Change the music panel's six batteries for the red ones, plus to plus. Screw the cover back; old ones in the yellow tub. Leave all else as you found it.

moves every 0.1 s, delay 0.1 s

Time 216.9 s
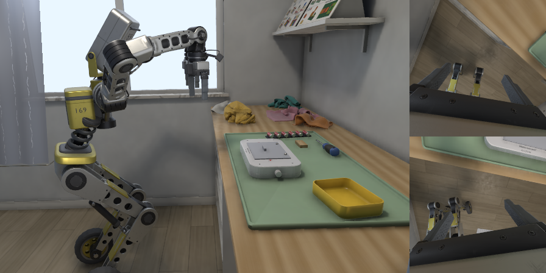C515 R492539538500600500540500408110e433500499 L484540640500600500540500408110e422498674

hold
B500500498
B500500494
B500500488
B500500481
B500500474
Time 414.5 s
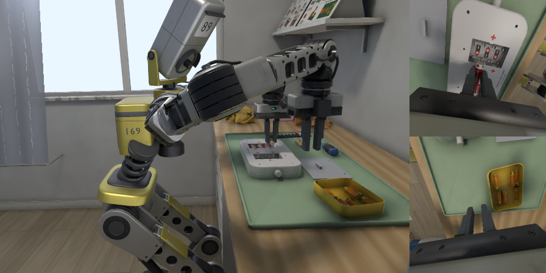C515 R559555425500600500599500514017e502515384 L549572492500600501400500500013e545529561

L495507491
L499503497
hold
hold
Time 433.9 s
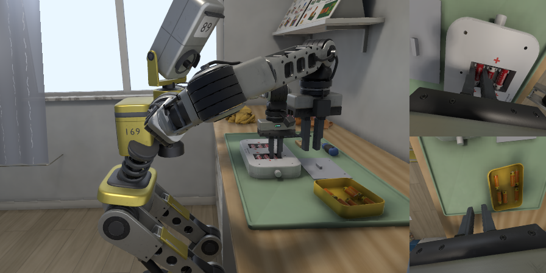C515 R559555425500600500599500514017e502515384 L554584488501600500400501501013e545534560

R540508526500502500500 L500500500500500501503
R548509533500503500500e543486535 L500498500
R551511540500504500500e547489543 L500488500
R549512545500504499500e545496547 L500477502
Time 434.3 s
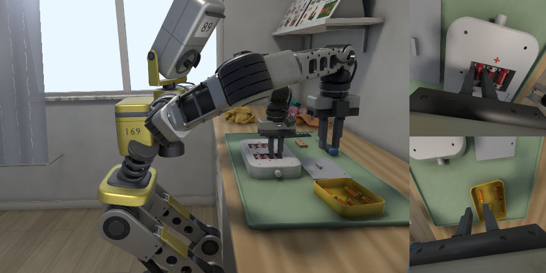C515 R577559438499600500599501510024e516511395 L554583488500600500400500500016e545534560

R541514551500504499500e540502548 L501468513
R532515557500504499500e535504549 L502465527
R518516562500504499500e527504545 L504473543
R505518562501504499500e519504539 L505485555
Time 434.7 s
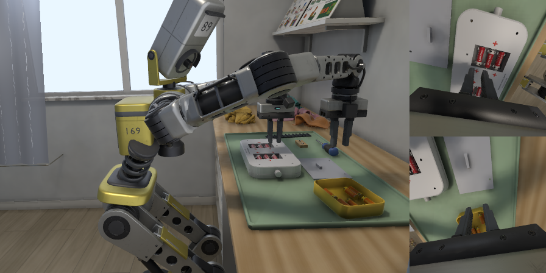C515 R592565461499600499600501504024e533511416 L554570496500600499400500501016e544528565

R494524554501503500500e513505529 L505490561
R488530542500503500500 L505490561e481493554
R491531524 L506489560e476490551
R496527508 L505490560
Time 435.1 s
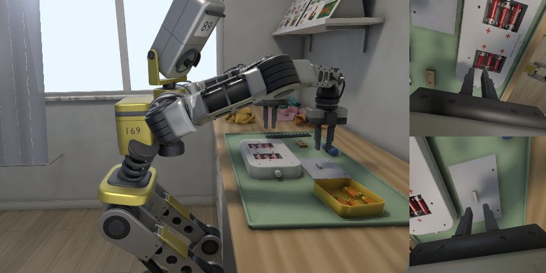C515 R589576482499600499600501500024e539513430 L556565522500600499400500501016e538526588

R500516500 L505490560
R500506499 L505490561e468498541
L505490561e465494537
L506489560501500500500
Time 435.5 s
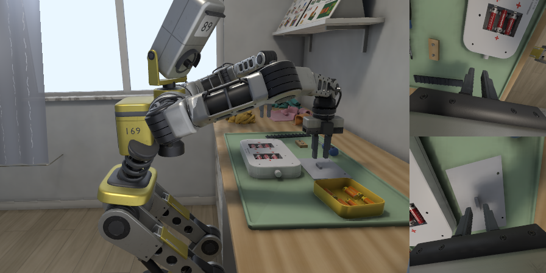C515 R588582483500600500600500500024e540516431 L557561549500600499400500501016e524525607

L506490559
L505491556
L504492545
L503494531
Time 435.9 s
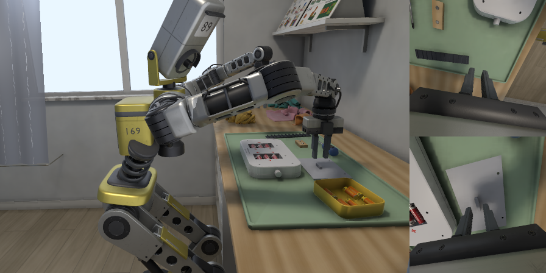C515 R588582483500600500600500500024e540516431 L558556574500600499400500501016e511527619

L502497516
hold
hold
hold
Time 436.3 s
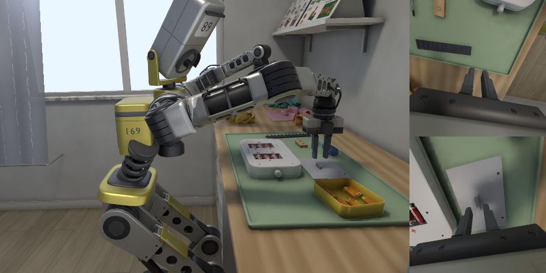C515 R588582483500600500600500500024e540516431 L559555580500600500400500501016e507529622

hold
R500509500
R500518500
R500519500
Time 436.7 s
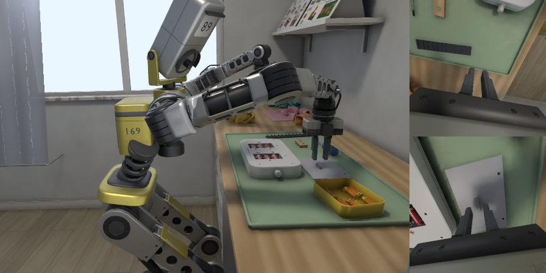C515 R588584483500600500600500500024e540517431 L559555580500600500400500501016e507528622

R499515500
R499509500
R500503499500500500476
hold
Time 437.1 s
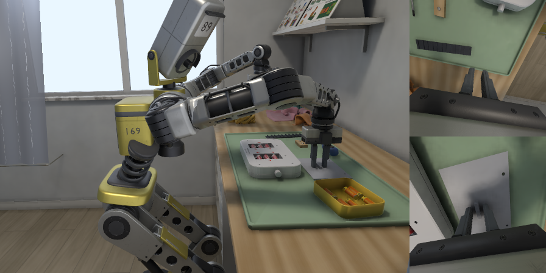C515 R588590483500600500600500500022e541520430 L559555580500600500400500501016e507528622

hold
hold
R500498500
R500488500
R500476501
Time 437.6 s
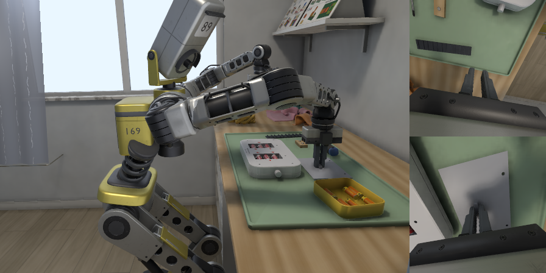C515 R588590483500600500600500500007e541520430 L559555580500600500400500501016e507528622

R497465502e494482501
R490461505e491478500
R473472514e490479498
R457487523e490482496
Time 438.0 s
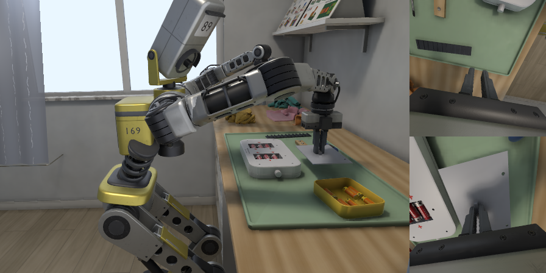C515 R586576484500600500600500500007e539513430 L559555580500600500400500501016e507528622

R449496527e491483499
R447499528e492485502
R447500528e494487506
R450501526e495487510
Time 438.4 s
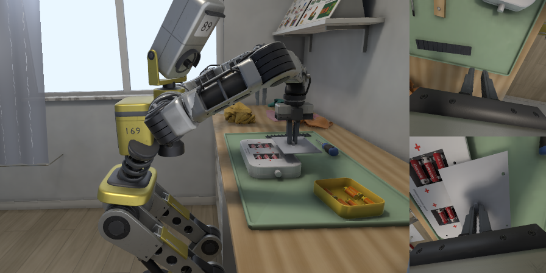C515 R565573494500600500600500500007e535505430 L559555580500600500400500501016e507528622

R462505519
R477509512
R490507506
hold
